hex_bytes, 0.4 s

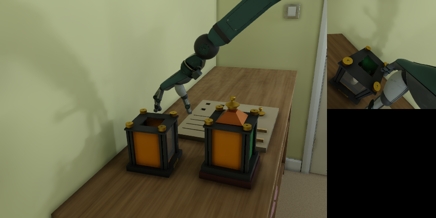R 7 391 932, 0 100 -1, -93 0 36, 96, tips 15 -10 123, 24 105 125, 6 98 126. Base. Camera 1353, -2 38 92, 100 6 0

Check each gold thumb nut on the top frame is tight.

80880578E7F57CA7A50007FF8288077FF7E280B7FD80B7FE800800800
